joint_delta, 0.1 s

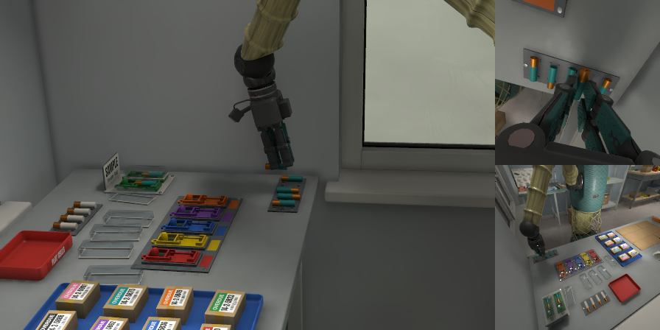R joints 129 15 -28 89 5 -49 136, 682 -604 81, -22 -4 -97, 18 -98 0, 13. Torso joints 510. Base. Camera 189 883 655, 34 -87 -35, -94 -35 -4

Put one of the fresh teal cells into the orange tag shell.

R480470523468516474529487 B500500500
